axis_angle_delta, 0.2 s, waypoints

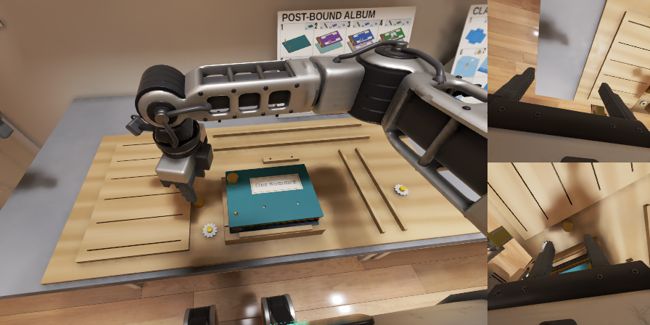R 356 61 98, 0 -1 -100, 96 -27 0, 50. L 434 434 215, 0 0 -100, -1 -100 0, 110. Base. Head -7 52. Camera 115 -9 465, 61 -8 -79, -12 -99 0

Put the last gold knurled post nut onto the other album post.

right position: -0.1 0.8 -2.0; rotation: -0.01 0.02 1.00 14.5
left position: -0.1 0.0 0.0; rotation: -0.89 -0.46 -0.02 0.9
base: 0.1 0.0 0.0
